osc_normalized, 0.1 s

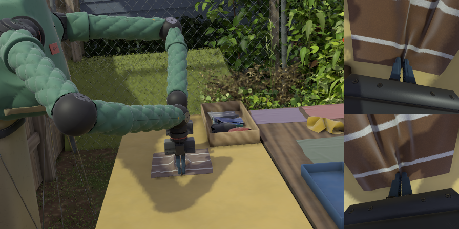R 632 -260 14, 0 0 -100, 100 5 0, 4. L 626 -38 14, 0 0 -100, -100 -5 0, 7. Base. Camera 710 -1861 679, -6 96 -27, 100 4 -8

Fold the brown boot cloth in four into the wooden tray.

[0.000, 0.000, 0.000, 0.000, 0.000, 0.000, 0.92, 0.000, 0.000, 0.000, 0.000, 0.000, 0.000, 0.85, 0.000, 0.000, 0.000]
